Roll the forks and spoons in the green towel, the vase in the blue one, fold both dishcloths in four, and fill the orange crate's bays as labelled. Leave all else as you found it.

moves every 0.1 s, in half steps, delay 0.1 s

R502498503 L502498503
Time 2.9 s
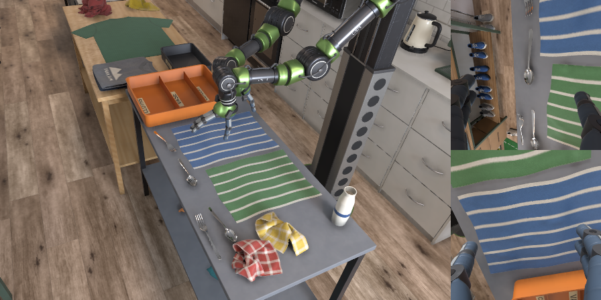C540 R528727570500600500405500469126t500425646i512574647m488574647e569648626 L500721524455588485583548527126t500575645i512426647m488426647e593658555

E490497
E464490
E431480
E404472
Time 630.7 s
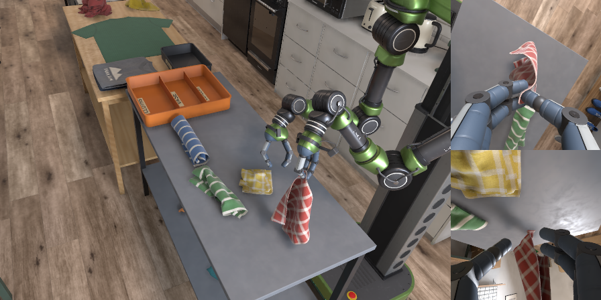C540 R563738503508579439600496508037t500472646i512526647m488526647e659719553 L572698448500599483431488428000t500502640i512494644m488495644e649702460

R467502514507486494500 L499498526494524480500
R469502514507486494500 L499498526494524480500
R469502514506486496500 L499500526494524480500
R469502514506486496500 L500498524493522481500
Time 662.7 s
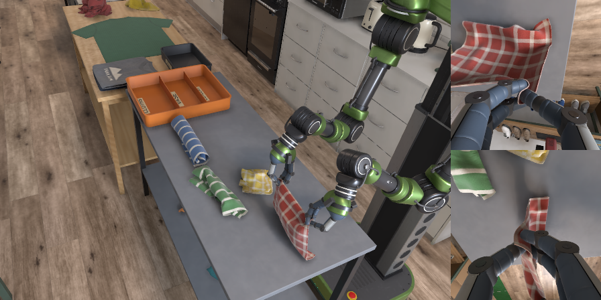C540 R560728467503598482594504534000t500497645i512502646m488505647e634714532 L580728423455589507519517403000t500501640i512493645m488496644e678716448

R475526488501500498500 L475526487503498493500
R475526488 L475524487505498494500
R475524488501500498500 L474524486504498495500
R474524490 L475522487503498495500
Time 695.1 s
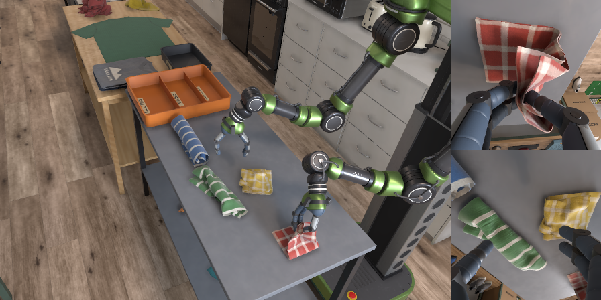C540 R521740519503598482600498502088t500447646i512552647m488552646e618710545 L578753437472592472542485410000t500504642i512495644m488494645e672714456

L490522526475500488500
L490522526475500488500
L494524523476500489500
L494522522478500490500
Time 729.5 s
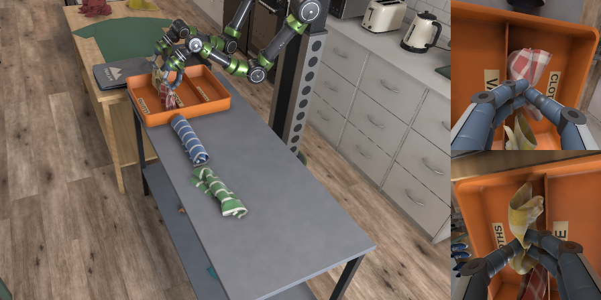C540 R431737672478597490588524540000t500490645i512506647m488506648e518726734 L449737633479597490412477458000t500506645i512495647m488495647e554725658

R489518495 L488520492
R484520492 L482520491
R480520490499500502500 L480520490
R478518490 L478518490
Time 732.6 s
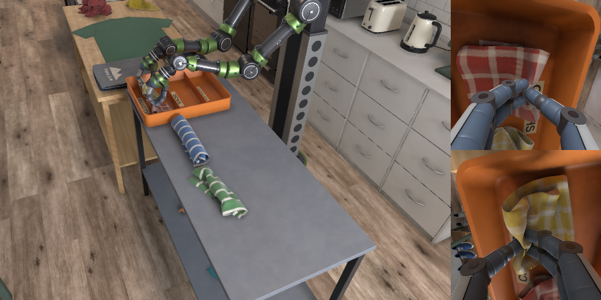C540 R411755663473595487586530541000t500490645i512506647m488506648e510719729 L430755624475596488413472460000t500506645i512495647m488495647e544717654

R482518491496500509500 L486520493
R484518492496500509500 L487520494497500505500
R486518493497500507500 L487518494497500505500
R487518494497500507500 L489518495497500505500
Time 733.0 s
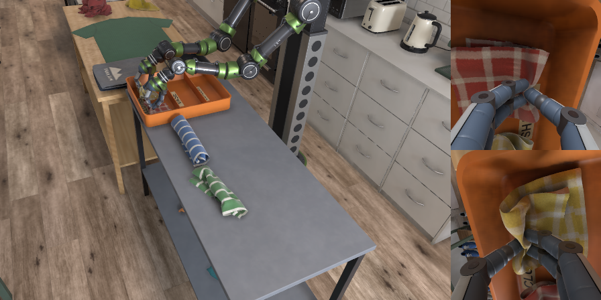C540 R408758661468594485585535540000t500490645i512506647m488505648e509719729 L427759622471595487414469460000t500506645i512495647m488495647e543717653

R489518495497500507500 L491516496
R489518495497500507500 L491516496498500504500
R491518496497500505500 L493516497498500504500
R491516496497500505500 L493514497498500504500
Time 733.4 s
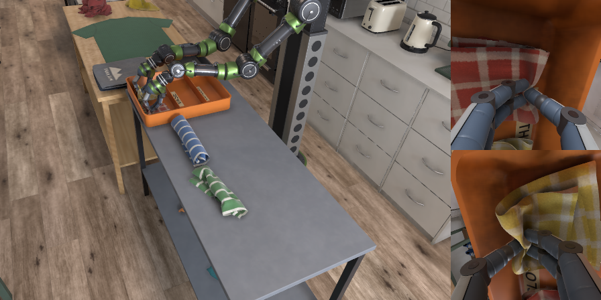C540 R405762660465592483583539539000t500490645i512506647m488505648e509718729 L424763621469594486415466460000t500506645i512495647m488495647e542716653

R495512497 L496510498498500504500
hold
hold
hold
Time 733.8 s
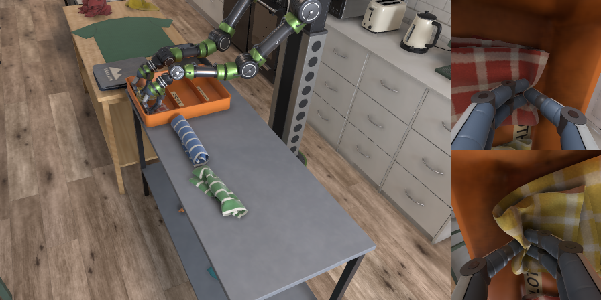C540 R404764659463591483583541539000t500490645i512506647m488505648e508718728 L423765621468593485415464461000t500506645i512495647m488495647e542715653

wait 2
R504496502t500521489m500481490 Lt500478488
R504494502t500516493i500488494m500487493 L504496500t500484492i500512493m500512494
R505492503t500505498i500499498m500498497 L504494500t500498497i500500497m500501498
Rt500499501i500505500m500505499 L505492503t500503500i500497499m500497500
R505494503t500493501i500510500m500510499 Lt500511501i500489500m500489500
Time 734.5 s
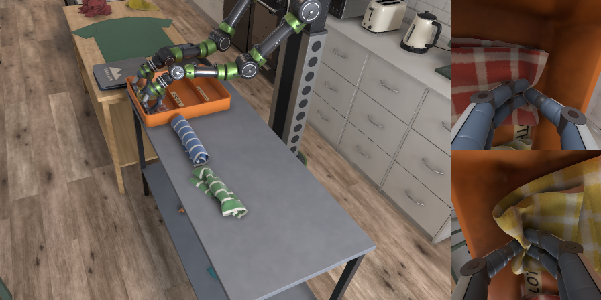C540 R404764659463591483583541539000t500490645i512506647m488506647e509718729 L424764621467593485415464461000t500507645i512494647m488494647e542716653

R504494502t500495501i500507500m500507500 L504494502t500507501i500493500m500493500
R504492502t500492500i500509500m500509500 L504492502t500510500i500490500m500489500
R504490502t500497500i500504500m500504500 L504490502t500503500i500497500m500496500
R505486503t500496500i500504500m500504500 L504486502t500504500i500495500m500495500
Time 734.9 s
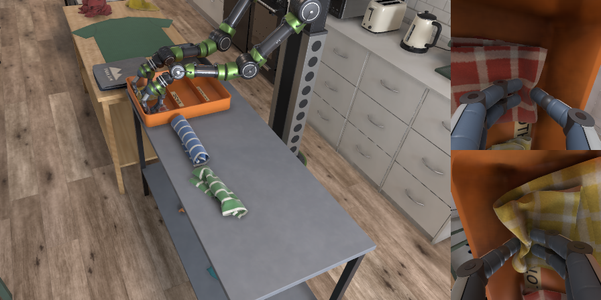C540 R405763660463591483583541539014t500484646i512515647m488515647e509718729 L424763621467593485415464461013t500516646i512486646m488486646e542716653

R505482503t500497500i500503500m500503500 L504484502t500503500m500497500
R504482502i500502500m500502500 L504482502i500497500
R504480502t500498500i500502500m500502500 L504480502t500503500i500497500m500498500
R504478502 L504478500i500498500
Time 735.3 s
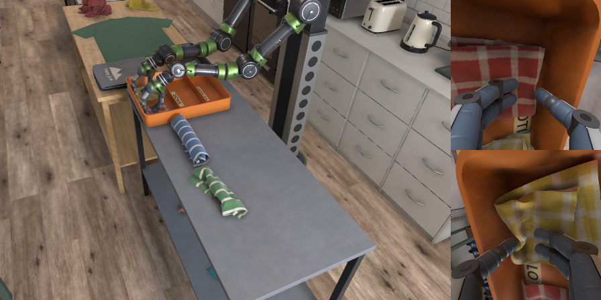C540 R405760660463591483583541539023t500480646i512519647m488519647e509719729 L424761621467593485415464461022t500520646i512481646m488481647e543716653

R504478502t500499500i500502500m500502500 L504478500i500498500m500498500
R507478503t500499500 L506476501t500501500
R509476504501500498500t500496500i500504500m500504500 L507474503501500498500t500504500i500496500m500496500
R513472506502500496500t500496500i500504500m500504500 L513470504502500496500t500504500i500496500m500496500
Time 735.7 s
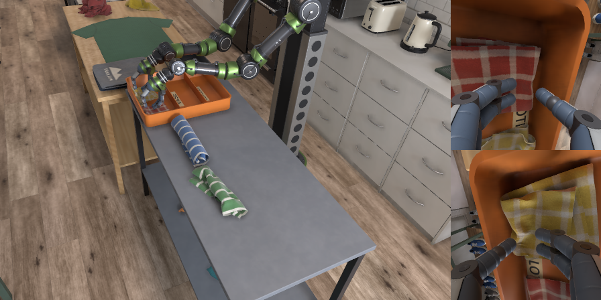C540 R405757660463591483583541539026t500478646i512521647m488521647e510719729 L425758621467593485415464461026t500522646i512479646m488479647e543716653

R516466508503500495500 L517466506502500496500
R522462510503500493500t500494500i500506500m500506500 L522464506503500495500t500505500i500494500m500494500
R526460510503500493500t500496500i500503500m500503500 L526460506503500495500i500496500m500496500
R528460511504500491500t500492500i500507500m500507500 L528458507503500495500t500507500i500492500m500493500
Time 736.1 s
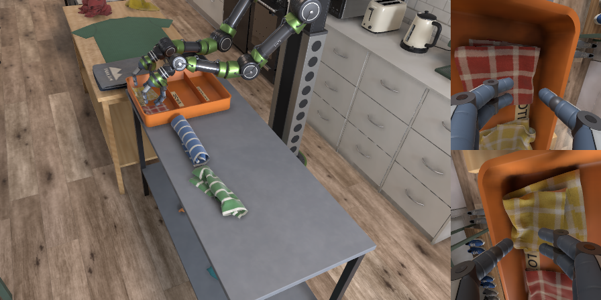C540 R408752661466593484584538539035t500474646i512525647m488525647e510719729 L427752622469594486415467460035t500526646i512475647m488475647e544717653

R527460513504500491500t500497500i500503500m500503500 L528458507503500495500t500503500i500497500m500497500
R525460512504500491500t500492500i500508500m500509500 L528458507503500493500t500508500i500492500m500492500
R525460512504500491500t500497500i500503500m500503500 L525458508503500493500t500503500i500497500m500496500
R525460512504500491500t500491500i500509500m500509500 L527458508503500493500t500509500i500491500m500491500
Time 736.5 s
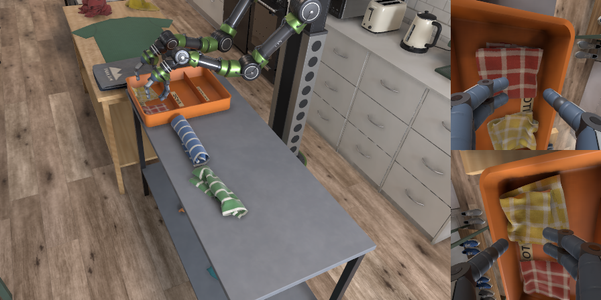C540 R413745663471595486586533540047t500467646i512531647m488531647e511720730 L432745623473595488413470460047t500533646i512469647m488469647e545718653

R527460513504500491500t500497500i500504500m500503500 L528458507503500495500t500503500i500497500m500497500
R527458513504500491500t500491500i500510500m500510500 L528458507503500495500t500509500i500491500m500491500
R525460512503500493500 L525462508503500495500i500493500
R518472509503500495500 L517472506
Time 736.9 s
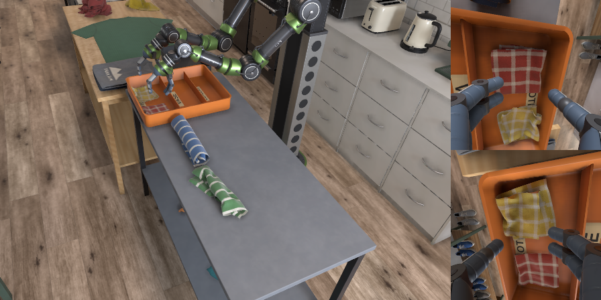C540 R417738665476596488587527541061t500460646i512538647m488538647e510719729 L436738624476597490412474459061t500540646i512462647m488462647e545718653

hold
hold
hold
R495506502499500502500t500504500i500496500m500496500
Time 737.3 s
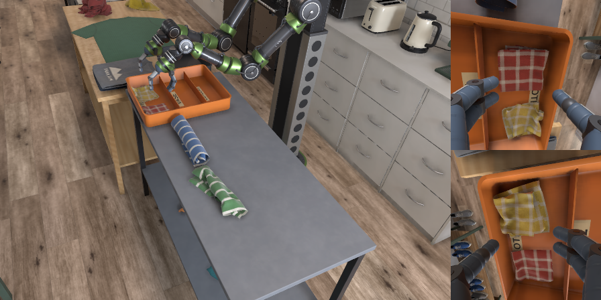C540 R419735666478597489588524541072t500455646i512544647m488544647e510719729 L438735625478597491412476459071t500545646i512456647m488456647e545718653

R489514504t500511500i500488500m500488500
R485520504498502504500t500512500
R485520504498502504500t500512500i500488500m500488500
R485520504498502504500t500512500i500488500m500488500
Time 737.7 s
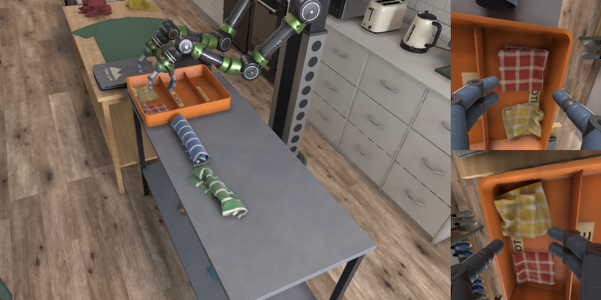C540 R417737667477597489588525541055t500463646i512535647m488536647e510719729 L438735625478597491412476459071t500545646i512456647m488456647e545718653

R484520506497502505500t500513500i500488500m500488500
R484520506t500513500i500487500m500487500
R484520506497502505500t500504499i500497499m500497499
R485518504t500511496i500491497m500491497
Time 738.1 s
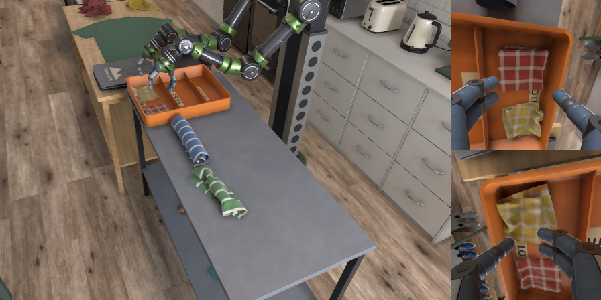C540 R414741667475596488588528539027t500478646i512522647m488522647e510720730 L438735625478597491412476459071t500545646i512456647m488456647e545718653

R485520504498500504500t500503499i500498499m500498499
R483520503498500504500t500509497i500493498m500493498
R485520504497502505500t500513495i500489497m500489497
R485520504t500498501i500500501m500500501
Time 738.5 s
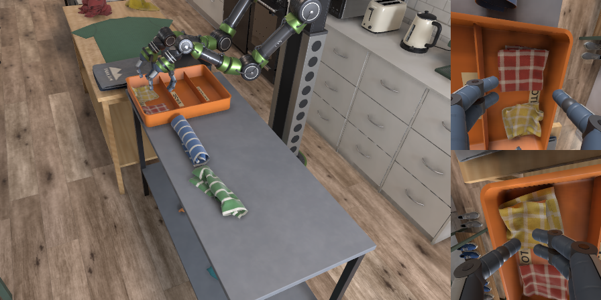C540 R411745668473595487587530539014t500485644i512516645m488516645e509720731 L438735625478597491412476459071t500545646i512456647m488456647e545718653

R485520504498502504500t500499501i500500501m500500501
R485520504500502504500t500491504i500505503m500505503
R485524504
R488530503498500504500t500501500i500499500m500499500
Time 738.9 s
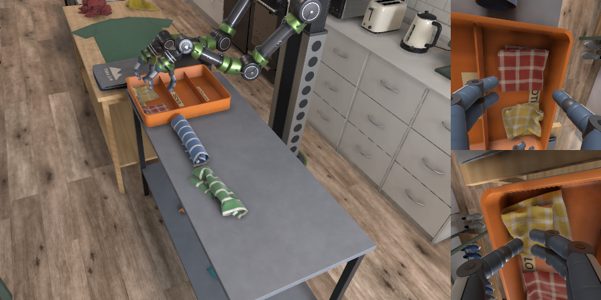C540 R408748668470595487587533537009t500487644i512514646m488514646e509720731 L438735625478597491412476459071t500545646i512456647m488456647e545718653

R489534504t500499501i500500501m500499500
R492540503i500499500
R492540503i500501500m500501500
R493540501
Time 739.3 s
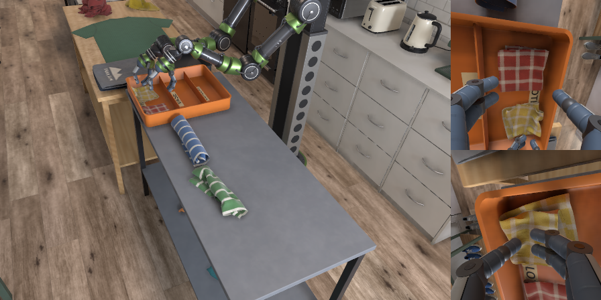C540 R405755669469594486586534537012t500485645i512514647m488514646e509720732 L438735625478597491412476459072t500545646i512456647m488456647e545718653

R495536502
R497530501
R499522502
R502516501
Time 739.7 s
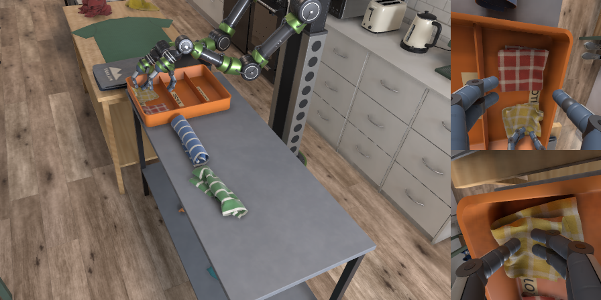C540 R404762669469594486586534537014t500484646i512515646m488515646e508719732 L438735625478597491412476459072t500545646i512456647m488456647e545718653

R502512501
R502510501
R502510501
hold
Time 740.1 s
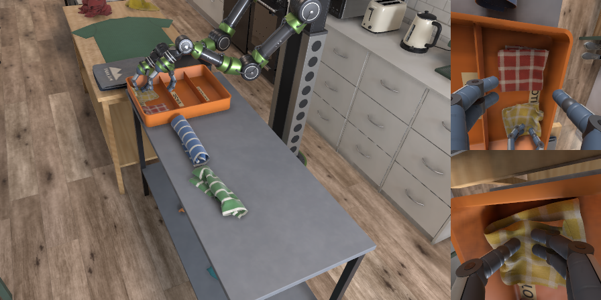C540 R404765669469594486586534537014t500484646i512515646m488515646e508719732 L438735625478597491412476459072t500545646i512456647m488456647e545718653

hold
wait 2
R502500501
hold
R502502501
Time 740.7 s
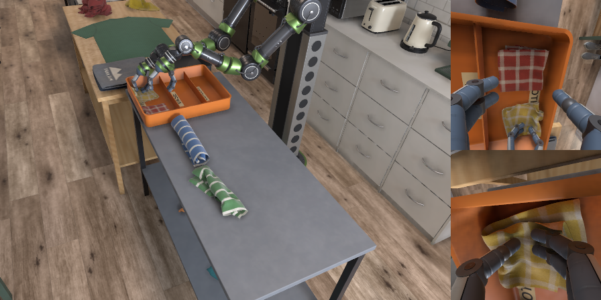C540 R403766669469594486586534537014t500484646i512515646m488515646e508719732 L438735625478597491412476459072t500545646i512456647m488456647e545718653

R506500501
R510500503
R513500504
R513498504i500500501m500500501
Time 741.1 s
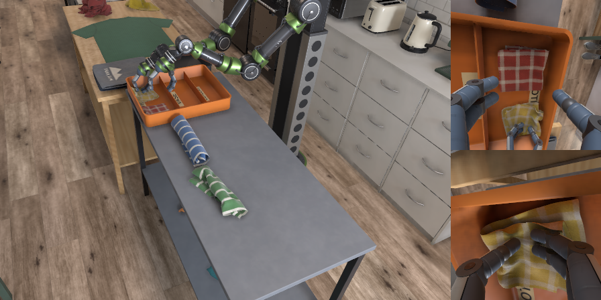C540 R404766669469594486586534537013t500484646i512514646m488514646e509720732 L438735625478597491412476459072t500545646i512456647m488456647e545718653

R513498504
R513498504
R513500504
R512500503
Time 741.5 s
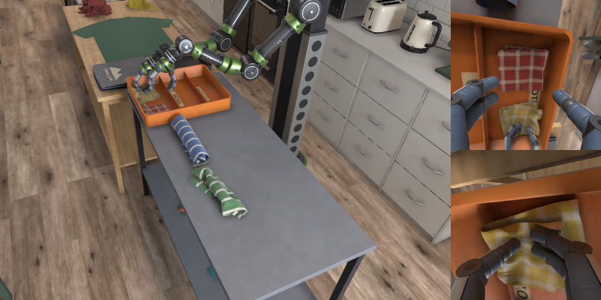C540 R406766670469594486586534537013t500484646i512514647m488514647e510721733 L438735625478597491412476459072t500545646i512456647m488456647e545718653

R509500504i500502501
Rm500502501
hold
hold
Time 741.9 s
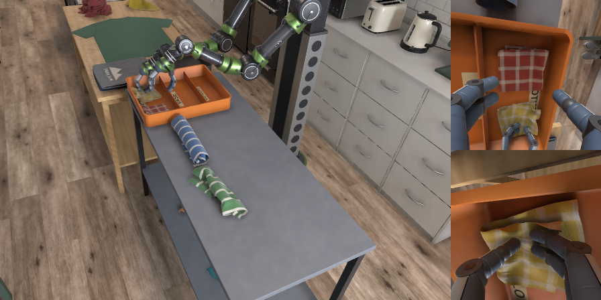C540 R407766670469594486586534537012t500484646i512513647m488514647e512722734 L438735625478597491412476459072t500545646i512456647m488456647e545718653

R504500502500504500500i500503500
R508500502500506500500m500503500
R512500503500508500500
R512500503500508500500
R512498503500508500500i500503501
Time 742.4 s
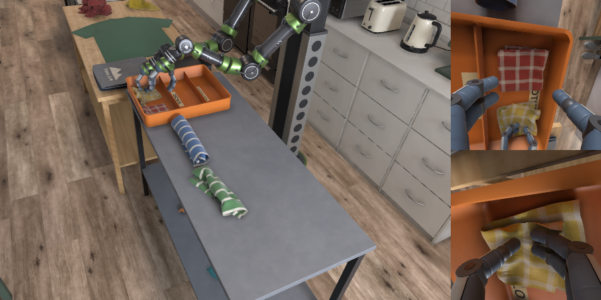C540 R408766670468594487587534535013t500484646i512514646m488514646e512723734 L438735625478597491412476459072t500545646i512456647m488456647e545718653

R512498503500508500500
R512498503500508500500m500502501
R512500503500508500500
R512498503502506501500
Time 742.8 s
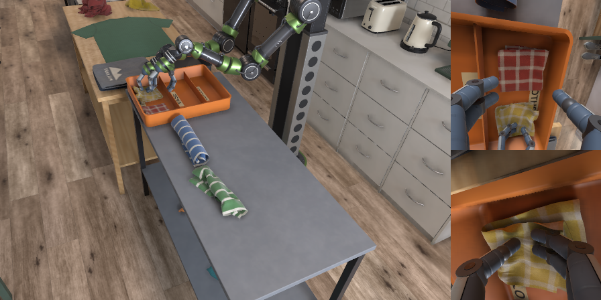C540 R410766671468594489589534530014t500484646i512515646m488515646e514723734 L438735625478597491412476459072t500545646i512456647m488456647e545718653

R510496503500506500500
R508492502i500502501
R505488503500504500500
R506482501m500500501
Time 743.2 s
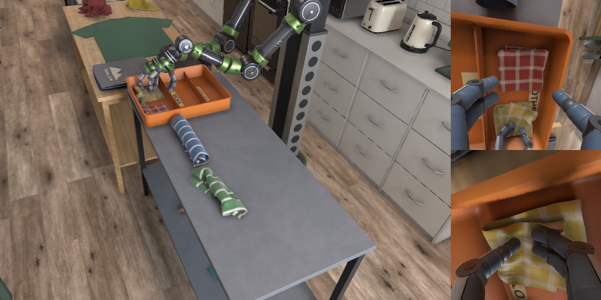C540 R411765671468594490590534527015t500484646i512516647m488516647e515724734 L438735625478597491412476459072t500545646i512456647m488456647e545718653

R506476501500500500500t500496500i500503500m500503500
R507468499501498498500i500503499
R510462498502496496500i500502499m500502499
R512456497502496496500t500494500i500505500m500506500
